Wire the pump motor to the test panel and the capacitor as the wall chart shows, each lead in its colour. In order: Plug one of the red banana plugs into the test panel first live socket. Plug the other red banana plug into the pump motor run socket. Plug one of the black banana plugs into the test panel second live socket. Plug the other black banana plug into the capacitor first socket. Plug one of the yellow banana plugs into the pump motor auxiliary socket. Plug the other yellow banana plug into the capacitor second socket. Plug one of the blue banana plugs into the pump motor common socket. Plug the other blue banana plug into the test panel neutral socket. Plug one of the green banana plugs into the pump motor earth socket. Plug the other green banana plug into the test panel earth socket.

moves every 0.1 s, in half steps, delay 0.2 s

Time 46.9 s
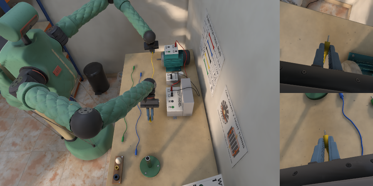C551 R484734394495575434401506514011e425633334 L496729551505594534600495497012e415640629

R505406538519518481500e487474492 L531380485470486487500e479480514
R506412547521520480500e492476501 L534384482469484485500e486486509
R510412558524522477500e496476506 L541382479467482484500e491488505
R515416573525522474500e505482515 L548386475462480482500e496492501
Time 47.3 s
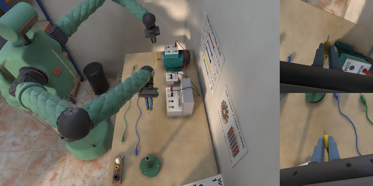C551 R485717400498583444405515525011e421627331 L501707549510598517599488508012e410636633

R521422584527524474500e513486525 L555394470459478480500e501496497
R528432596528526471500e521490535 L560404466457478479500e507502495
R532446603530526470500e528496543 L559418464457478479500e509510497
R539462611532528470500e535502551 L559432462454478478500e510516499
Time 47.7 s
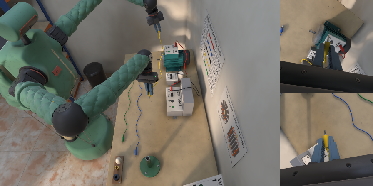C551 R490697419508592462417527548011e421620335 L513680543524596488593480530012e406633635

R542476614531528468500e541510556 L556450461454478478500
R546492613529528469500e545518561 L550470461454478478500
R552506611531526468500e546526564 L546484461454476478500
R553522609531526468500e549536566 L542502462454476478500
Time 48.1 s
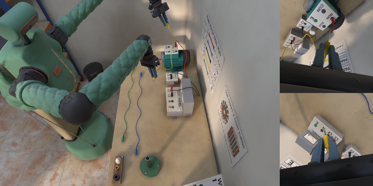C551 R499690444523595479436531571011e428620346 L526668535542583463583481552012e406636636

R553534602529526469500e549544566 L534516465457478479500
R553550596529526469500e549556566 L526530465457478479500
R552564588529526469500e546564564 L520544467459478479500
R549576578529526469500e543574561 L513556470467484484500
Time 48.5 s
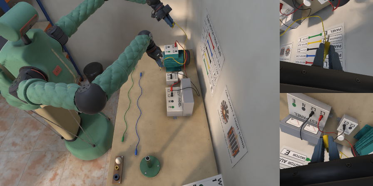C551 R510694465540591492457527586011e435624356 L535668529559563449571489569012e405642638

R545586569529526469500e540582558 L508566474477490489500
R538596554529526469500e535592551 L503576480
R530600543526524472500e530602543 L500578483
R518594528520516478500e523596534 L498572488
